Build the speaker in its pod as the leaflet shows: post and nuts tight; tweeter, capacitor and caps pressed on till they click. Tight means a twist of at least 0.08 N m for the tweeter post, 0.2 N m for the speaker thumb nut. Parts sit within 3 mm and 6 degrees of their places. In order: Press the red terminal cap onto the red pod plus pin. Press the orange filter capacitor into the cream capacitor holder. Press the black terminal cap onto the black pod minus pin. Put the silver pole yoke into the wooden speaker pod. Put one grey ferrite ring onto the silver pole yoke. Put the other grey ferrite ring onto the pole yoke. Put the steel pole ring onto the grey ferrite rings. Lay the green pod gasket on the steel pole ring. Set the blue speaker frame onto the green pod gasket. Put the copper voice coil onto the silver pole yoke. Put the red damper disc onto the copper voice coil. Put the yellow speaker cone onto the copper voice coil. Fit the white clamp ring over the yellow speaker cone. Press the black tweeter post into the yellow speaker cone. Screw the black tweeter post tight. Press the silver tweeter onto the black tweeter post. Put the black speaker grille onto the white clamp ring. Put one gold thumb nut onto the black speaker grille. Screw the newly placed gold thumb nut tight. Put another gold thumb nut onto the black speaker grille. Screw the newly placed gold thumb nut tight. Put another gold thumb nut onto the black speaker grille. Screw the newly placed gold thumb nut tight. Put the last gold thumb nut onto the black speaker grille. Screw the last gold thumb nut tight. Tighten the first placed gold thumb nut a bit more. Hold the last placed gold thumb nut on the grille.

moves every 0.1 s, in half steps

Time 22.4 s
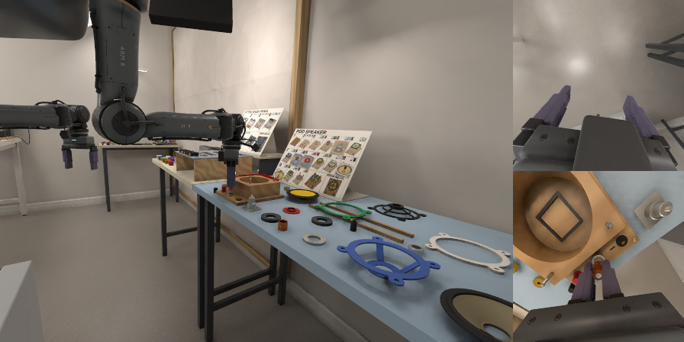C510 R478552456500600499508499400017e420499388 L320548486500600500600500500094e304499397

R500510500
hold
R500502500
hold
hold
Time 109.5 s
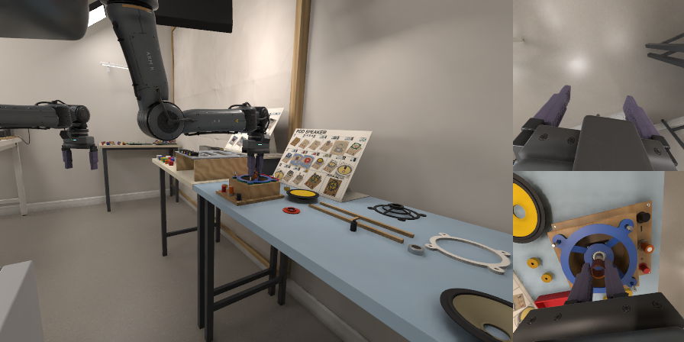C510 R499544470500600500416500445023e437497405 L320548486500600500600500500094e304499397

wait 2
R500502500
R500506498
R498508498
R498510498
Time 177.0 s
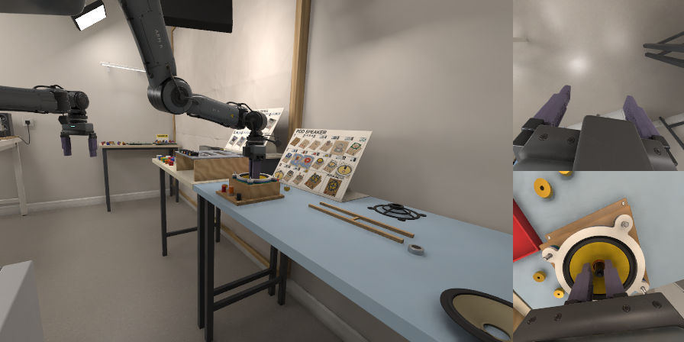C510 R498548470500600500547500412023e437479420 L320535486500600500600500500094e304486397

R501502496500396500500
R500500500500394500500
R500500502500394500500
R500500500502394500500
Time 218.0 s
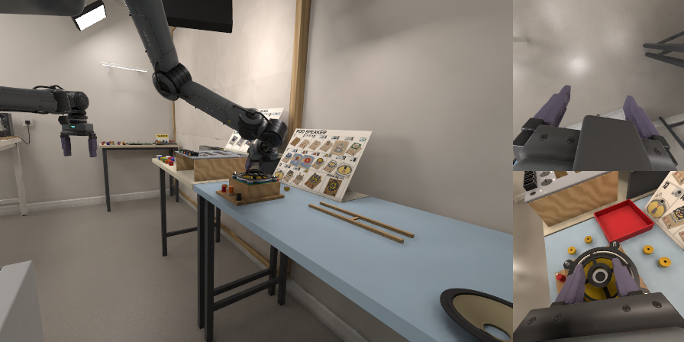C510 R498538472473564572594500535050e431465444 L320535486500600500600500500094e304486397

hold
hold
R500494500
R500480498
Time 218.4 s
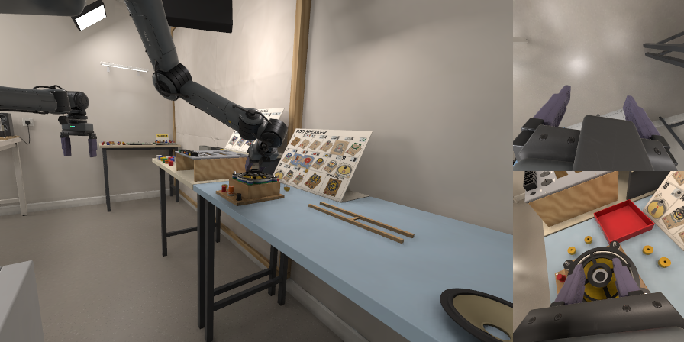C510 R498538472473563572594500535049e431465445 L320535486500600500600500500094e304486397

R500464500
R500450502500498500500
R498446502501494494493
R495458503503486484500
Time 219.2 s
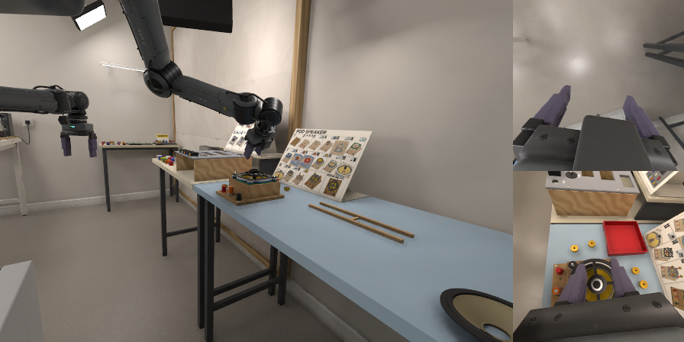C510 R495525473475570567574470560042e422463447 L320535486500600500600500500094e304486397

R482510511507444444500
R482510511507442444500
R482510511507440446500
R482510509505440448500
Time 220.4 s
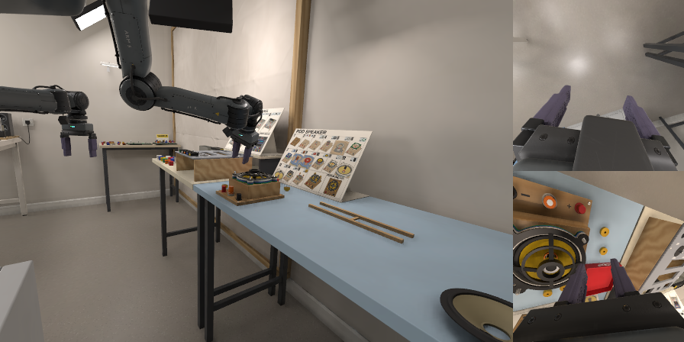C510 R483531480483589543419463545042e414476427 L320535486500600500600500500094e304486397

R484508510500430465500
R484508510499428467500
R484508510499426467500
R482510509497426469500
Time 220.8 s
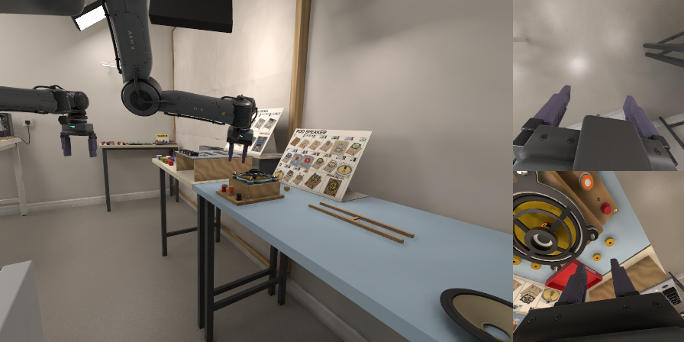C510 R479533483488594533401492485042e419481419 L320535486500600500600500500094e304486397

R482510509496426473500e527512474
R484508510496426475500e521508481
R482506511496426477500e523506485
R484506512494424477500e522504487
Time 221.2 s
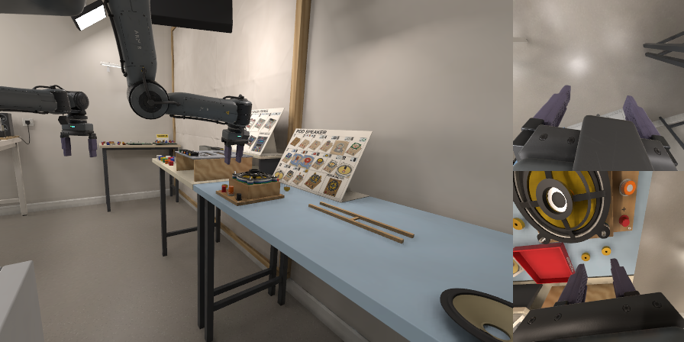C510 R475534485491597523426509433042e425483414 L320535486500600500600500500094e304486397

R484508510493422479500e523502494
R482508509493422481500e522500500
R484506512492422485500e518498501
R484508510490422486500e516498503
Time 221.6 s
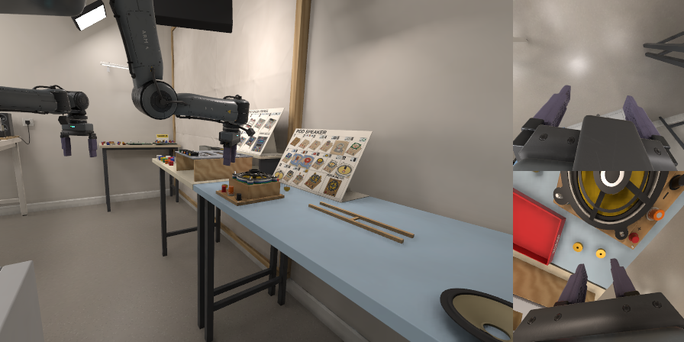C510 R472536487495599513480512403042e430483413 L320535486500600500600500500094e304486397

R482508509490424488500e517496507
R484508510491426490500e516496511
R486510510491434492500e519496509
R489518506493448495500e524498502
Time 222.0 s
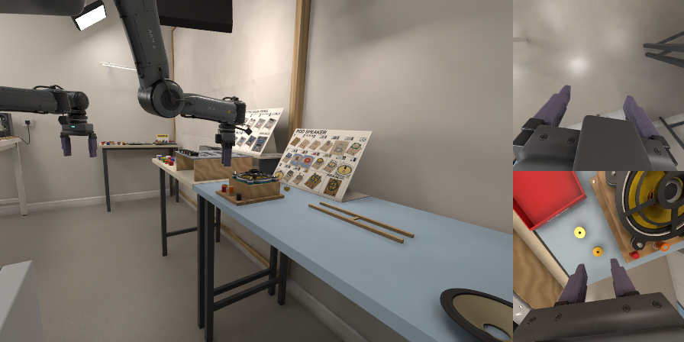C510 R468538489498600503536503407042e434482415 L320535486500600500600500500094e304486397

R491530505494462497500e535498494
R495548503496480497500
R500556502500492500500
R500554498
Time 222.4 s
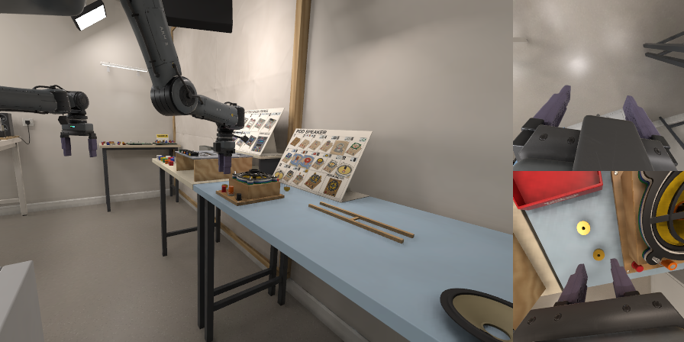C510 R467548490500600500554500416042e445481412 L320535486500600500600500500094e304486397

R500540498
R500526500
R500514500
hold
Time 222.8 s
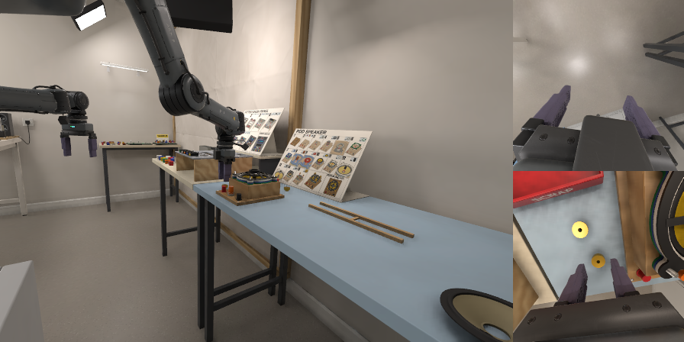C510 R467555490500600500554500416042e449480411 L320535486500600500600500500094e304486397

hold
hold
hold
R500510502
R502522502
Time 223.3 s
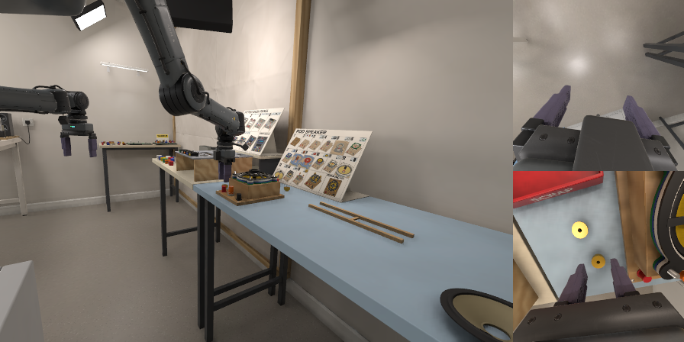C510 R467556490499600500553501415042e450480411 L320535486500600500600500500094e304486397

R504528503
R504528503500500498500
R502522500
R500514500500500500500
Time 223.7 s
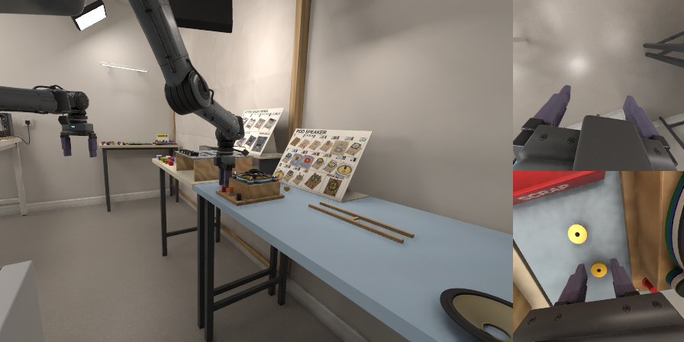C510 R467562490500600500554500416042e453479411 L320535486500600500600500500094e304486397

R500506500
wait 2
R500500500500500500460
R500500500500500500460
R500500500500500500460
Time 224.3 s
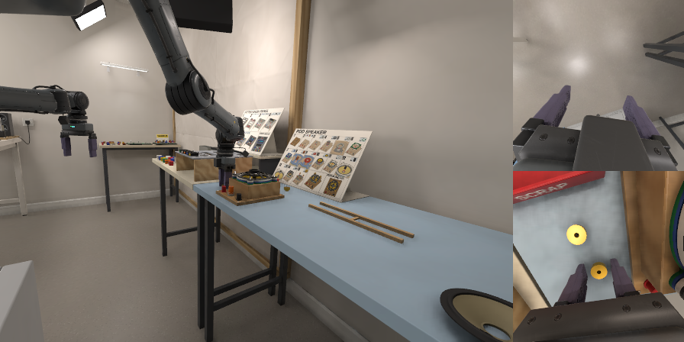C510 R467562490500600500553500415042e453479411 L320535486500600500600500500094e304486397

hold
hold
R500500500500500500469
hold
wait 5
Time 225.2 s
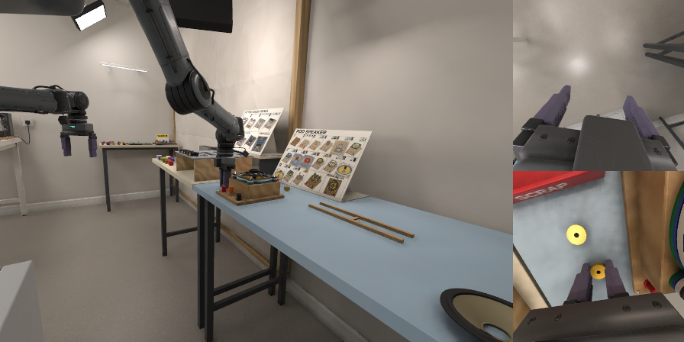C510 R467562490500600500553500415025e453479411 L320535486500600500600500500094e304486397

R500486500
R500468500
R498442502
R498422502
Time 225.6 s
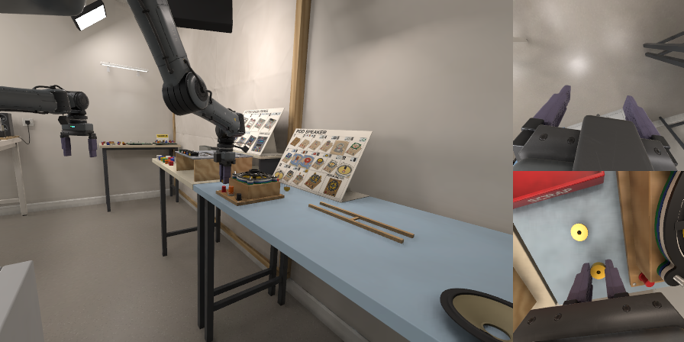C510 R467555490500600501553500415025e450480411 L320535486500600500600500500094e304486397

R500418500e435510524
R505428495e422508528
R516442476e424508516
R532454455e433506501
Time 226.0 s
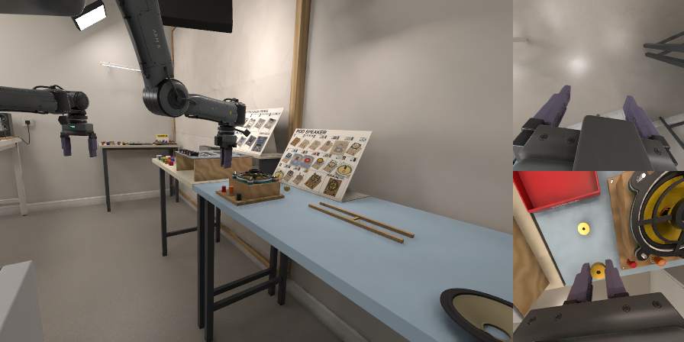C510 R469539488500600501553501415025e435482415 L320535486500600500600500500094e304486397

R548466431e447506491
R556478416e458506483
R559486412e472506483
R561492413
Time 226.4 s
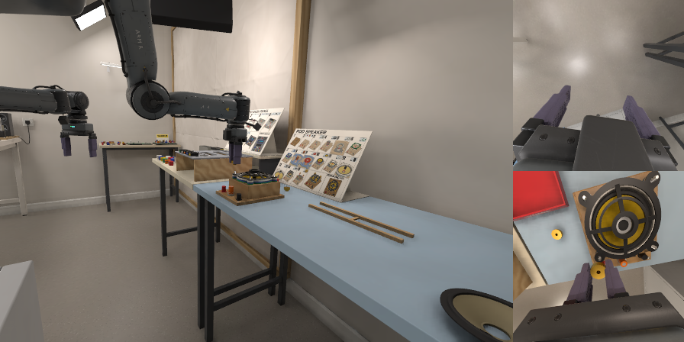C510 R481533471500600500553500415025e425483412 L320535486500600500600500500094e304486397

R560496417
R553500424
R542504440
R531506457
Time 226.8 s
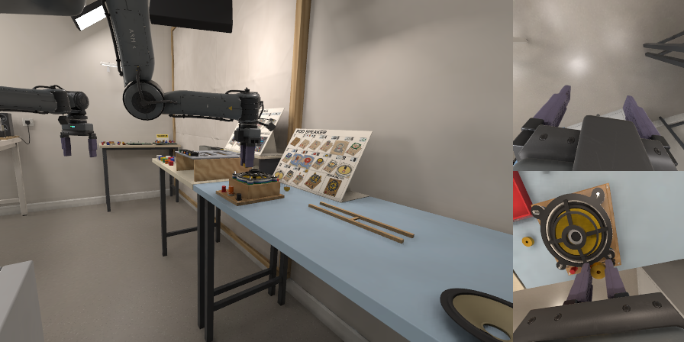C510 R492533454500600500553500415025e425483411 L320535486500600500600500500094e304486397

R518508475
R508512489
R500512498
R500510500
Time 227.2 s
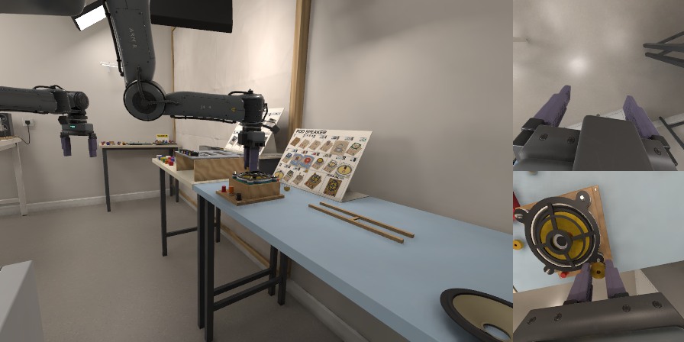C510 R495536451500600500553500415025e426484408 L320535486500600500600500500094e304486397

R500506500
hold
hold
R500504502
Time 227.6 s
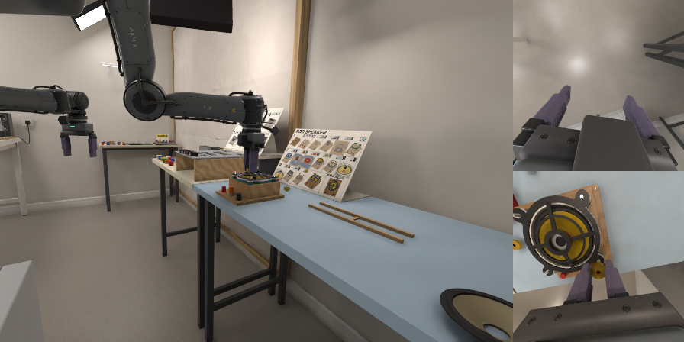C510 R495537451500600500553500415025e427484408 L320535486500600500600500500094e304486397

R502510500
R502514500
R502514500500502500500
R502510500500516500500
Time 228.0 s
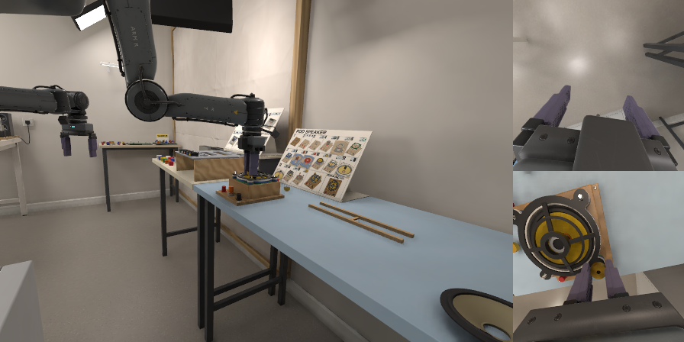C510 R495539451500600500553500415025e429485405 L320535486500600500600500500094e304486397

R500508500500530500500
R500506500502534500500
R500504500502536500500
R500504500500536500500
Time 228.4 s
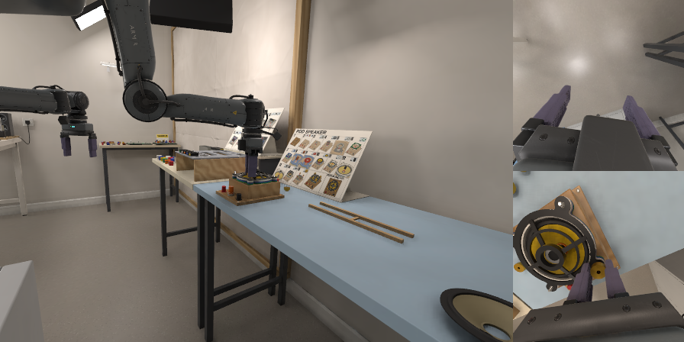C510 R495541451500600500526500404025e429485402 L320535486500600500600500500094e304486397

R500504500498536500500
R500504500500536500500
R500502500500532500500
R500502500500520500500
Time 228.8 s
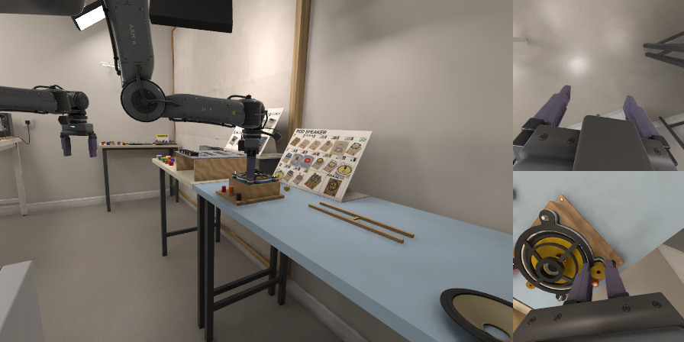C510 R495541451500600500502500400025e429486399 L320535486500600500600500500094e304486397

hold
hold
R500502502500544500500
R500502502500588500500
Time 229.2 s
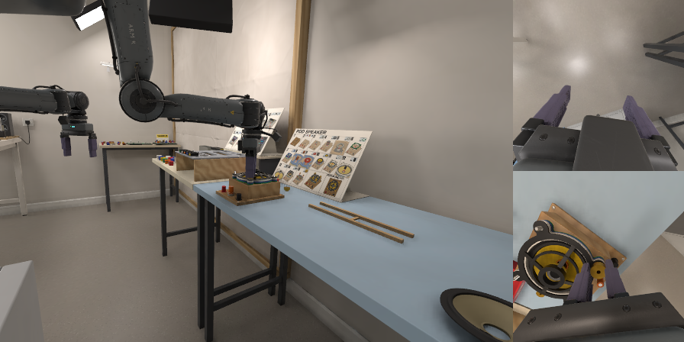C510 R495541451500600500477500403025e428486398 L320535486500600500600500500094e304486397

R500502502500602500500
R500502502500604500500
R500502502500604500500
R502502502500604500500
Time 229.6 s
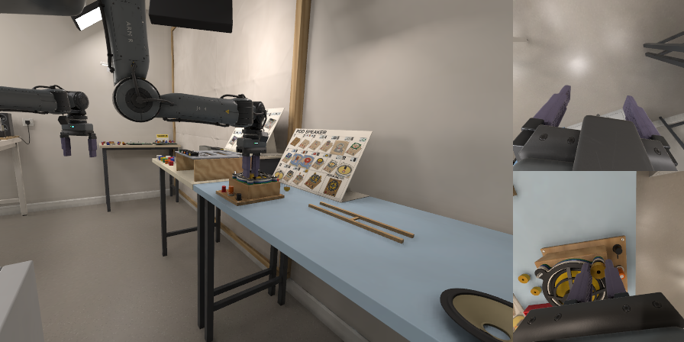C510 R495541451500600500414500449025e427486394 L320535486500600500600500500094e304486397

R502502502500604500500
R502502502500604500500
R502502502500604500500
R502502502500604500500
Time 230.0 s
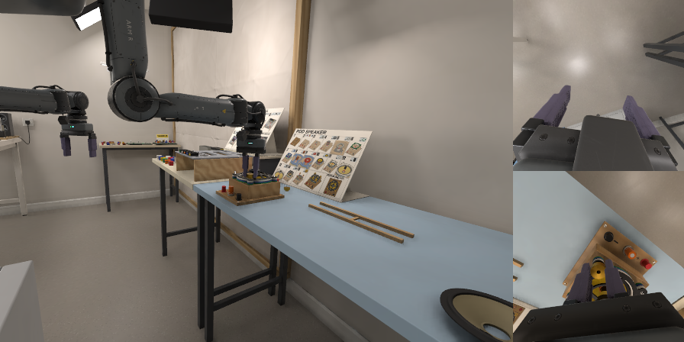C510 R495541451500600500404500526025e427486391 L320535486500600500600500500094e304486397

R502502502500604500500
R502502502500606500500
R502502502500606500500
R504502503500604500500
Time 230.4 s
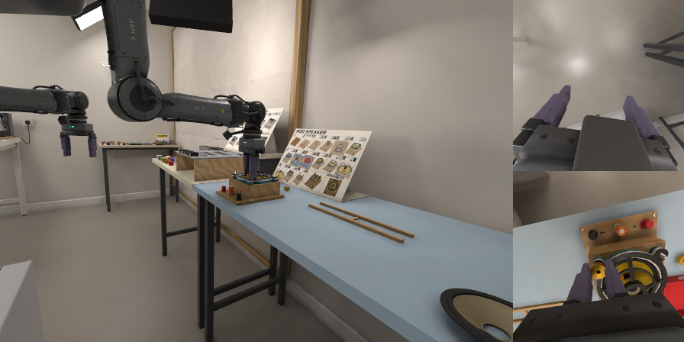C510 R495541451500600500444500583025e429486389 L320535486500600500600500500094e304486397

R504502503500604500500
R504502501500604498500
R504502501500604498500
R504502501500604500500
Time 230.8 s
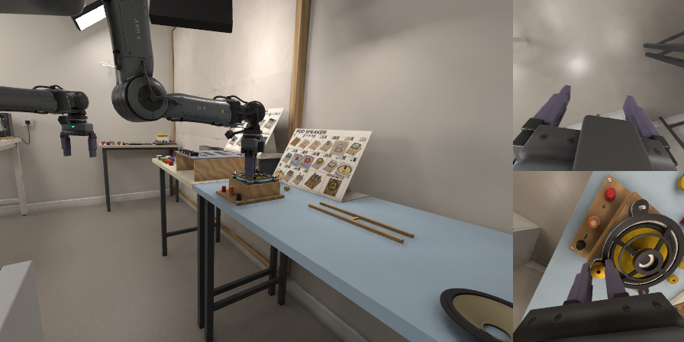C510 R495541451500600500530500595025e432486389 L320535486500600500600500500094e304486397

R504502501500604500500
R504502501500606498500
R504502501500606498500
R502502500500604500500
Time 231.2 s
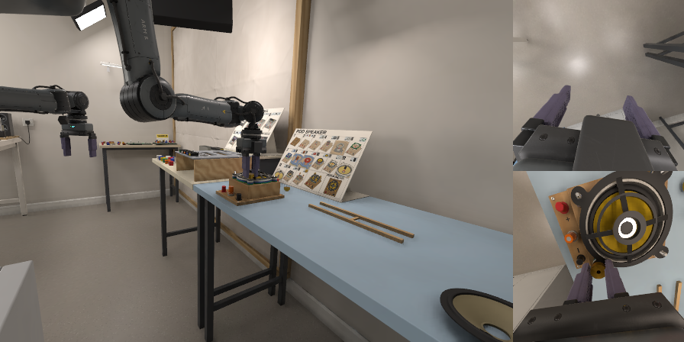C510 R495541451500600500590500544025e436486390 L320535486500600500600500500094e304486397

R502502500500604500500
R502502500500604500500
R502502500500604500500e511498506
R502502500500604500500e502500502
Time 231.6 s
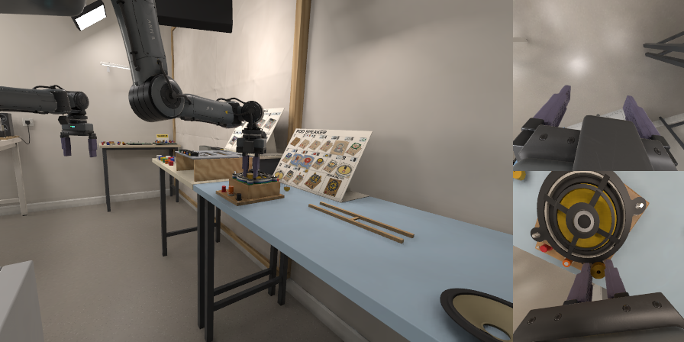C510 R495541451500600500594500466025e440485392 L320535486500600500600500500094e304486397

R502502500500604500500e500500502
R502502500500604500500e498500502
R502502500500604500500e501498504
R502502500500600500510e507498505
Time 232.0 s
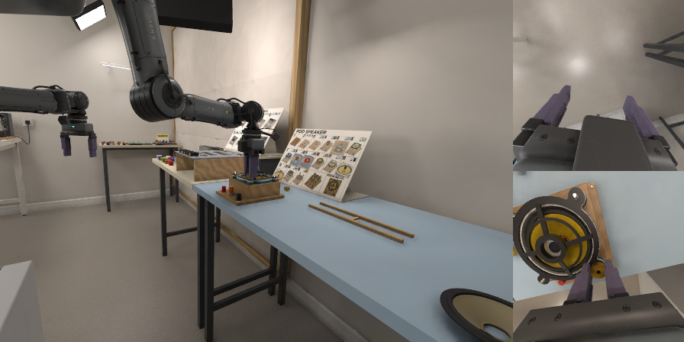C510 R495541451500600500541500409025e441485392 L320535486500600500600500500094e304486397

R502502500500572500508
R502502500500540500500e497500504
R502502500500518500500
hold
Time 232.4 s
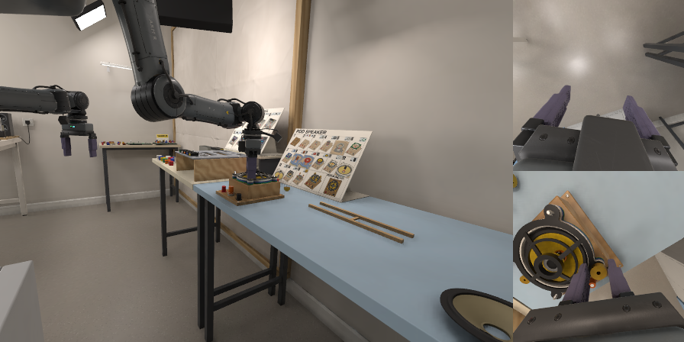C510 R495542451500600500514500401033e441485393 L320535486500600500600500500094e304486397

hold
hold
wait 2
R500500500500454500500
R500500500500408500500
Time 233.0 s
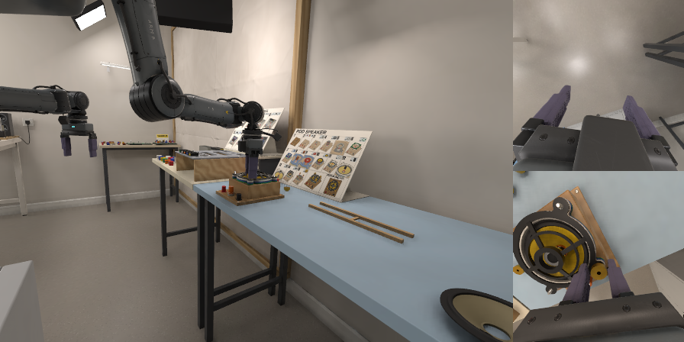C510 R495542451500600500538500408033e440485392 L320535486500600500600500500094e304486397

R498500500500394500500
R500500500500394500500
R500500500500394500500
R500500500500394500500
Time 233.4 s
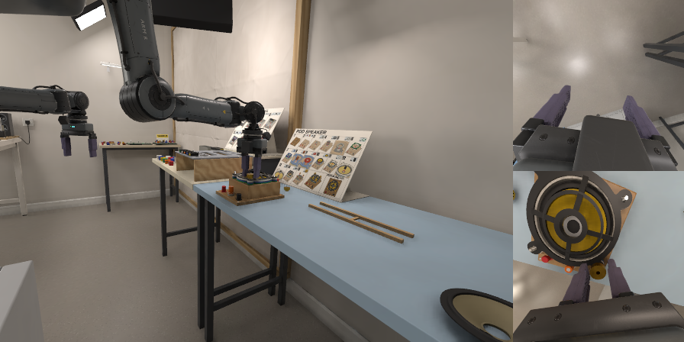C510 R495542451500600500594500466033e436486390 L320535486500600500600500500094e304486397

R500500500500394500500
R500500500502394500500
R500500500502394500500
R498502500500394500500
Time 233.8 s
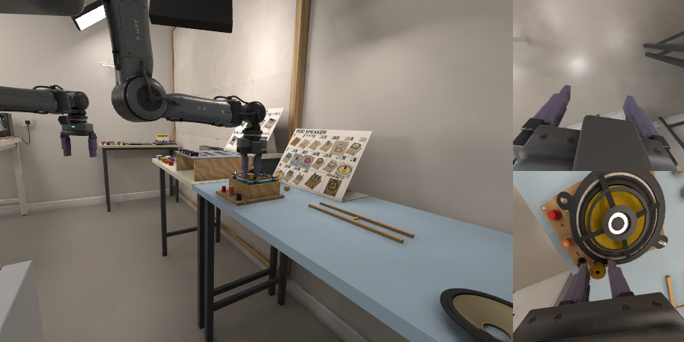C510 R495542451500600500593500537033e432486389 L320535486500600500600500500094e304486397

R500500500500394500500
R500500500500394500500
R500500500500394500500
R500500500500394500500
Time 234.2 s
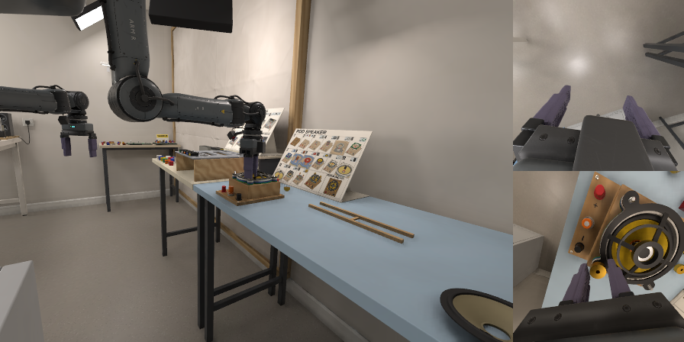C510 R495542451500600500526500597033e429487389 L320535486500600500600500500094e304486397

R500500500502396500500
R500500500500396502500
R500500500500394500500
R502500500500394500500
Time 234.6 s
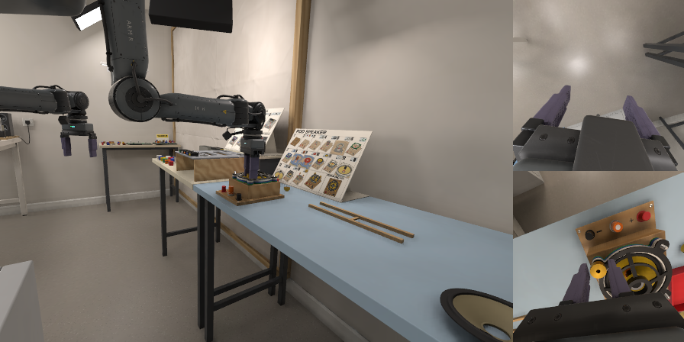C510 R495542451500600500447500585033e427487391 L320535486500600500600500500094e304486397

R500500500500394500500
R500500500500394500500e502498523
R500500500500394500500
R500500500500394500500
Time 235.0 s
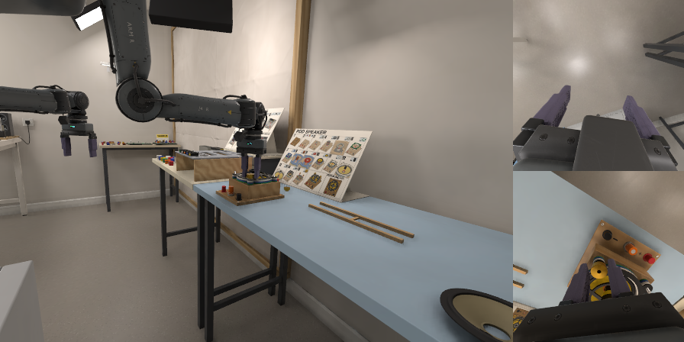C510 R495542451500600500402500518033e428486395 L320535486500600500600500500094e304486397

R498500500500394502500
R500500500500394500500
R502500502500394500500
R500500500500400500467
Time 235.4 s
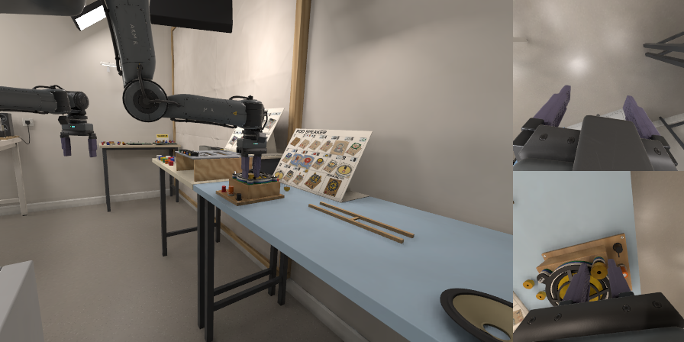C510 R495542451500600500420500440033e430486400 L320535486500600500600500500094e304486397

R500498502500428500500
R500500500500460500500
R500500500500484500500
hold
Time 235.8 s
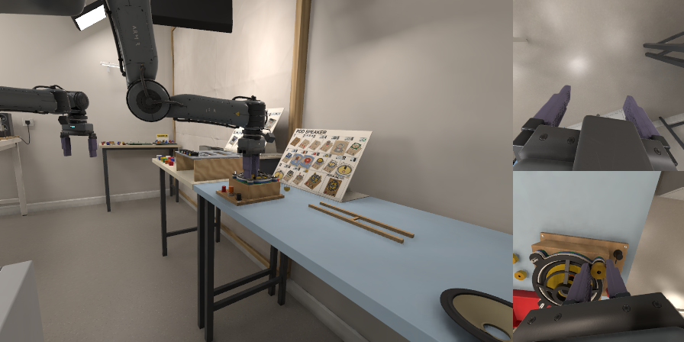C510 R495542451500600500440500420025e431485402 L320535486500600500600500500094e304486397

hold
R500500502500500500500
hold
hold
R500500502500546500500
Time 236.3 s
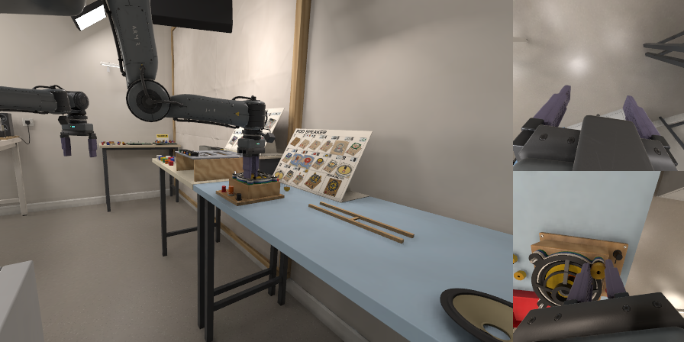C510 R495542451500600500440500420025e431485402 L320535486500600500600500500094e304486397

R500500502500592500500
R500500502500608500500
R502500502500608500500
R502500502500608500500
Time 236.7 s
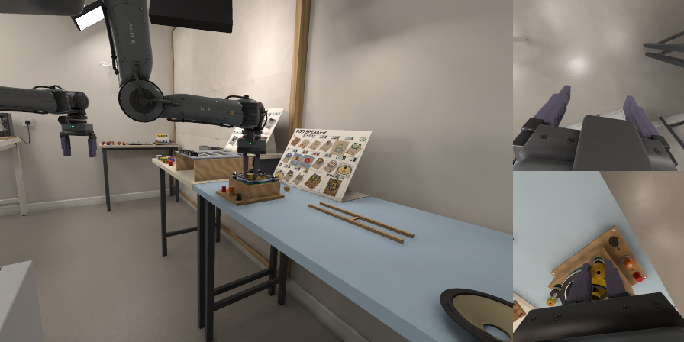C510 R495542451500600500400500494025e429486397 L320535486500600500600500500094e304486397

R502500502500608500500
R502500502500608500500
R502500502500608500500
R502500502500608498500
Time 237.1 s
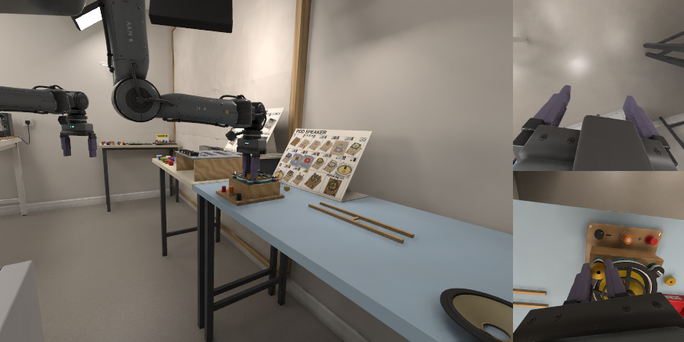C510 R495542451500600499429500570025e427486394 L320535486500600500600500500094e304486397

R502500502500606498500
R504500503500606498500
R504500503500608500500
R504500501500608500500
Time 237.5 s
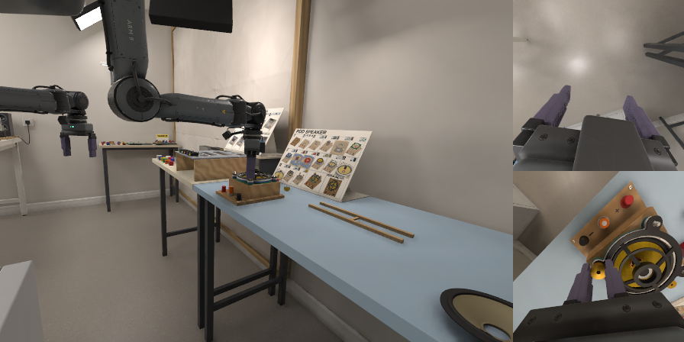C510 R495542451499600500503500600025e428486391 L320535486500600500600500500094e304486397

R504500501500608498500
R504500501500608498500
R504500501500606500500
R504500501500606500500
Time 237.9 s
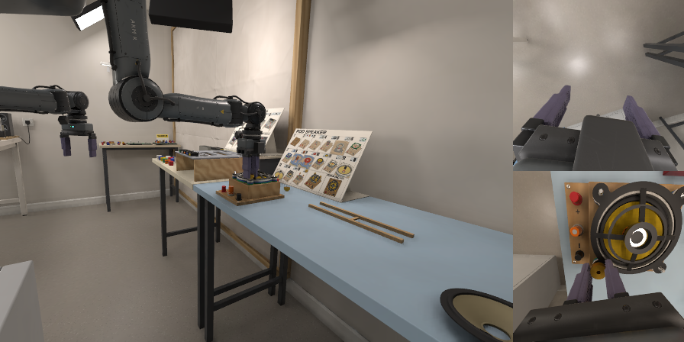C510 R495542451500600500576500566025e430486390 L320535486500600500600500500094e304486397

R502500500498608500500
R502500500498608500500e512500498
R502500500500608500500
R502500500500608500500
